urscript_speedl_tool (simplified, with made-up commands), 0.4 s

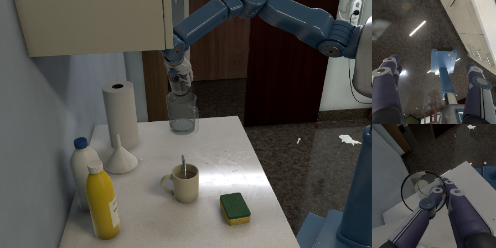R -25 469 1169, 14 74 66, 91 17 -38, 0, tips 0 14 147, 12 24 158, -12 25 158. L 608 323 506, 0 100 0, -82 0 57, 126, tips 0 75 145, 12 -74 147, -12 -74 147. Camera 707, -1 49 87, 100 3 0

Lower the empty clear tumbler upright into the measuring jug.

right: speedl(in_tool([0.000, 0.000, 0.000, 0.00, 0.00, 0.00]), a=5)
right: rq_move(255)
right: set_thumb([0.000, 0.000, 0.000])
right: set_index([0.000, 0.000, 0.000])
right: set_middle([0.000, 0.000, 0.000])
left: speedl(in_tool([0.000, 0.000, 0.000, 0.00, 0.00, 0.00]), a=5)
left: rq_move(0)
left: set_thumb([0.000, 0.000, 0.000])
left: set_index([0.000, 0.000, 0.000])
left: set_middle([0.000, 0.000, 0.000])
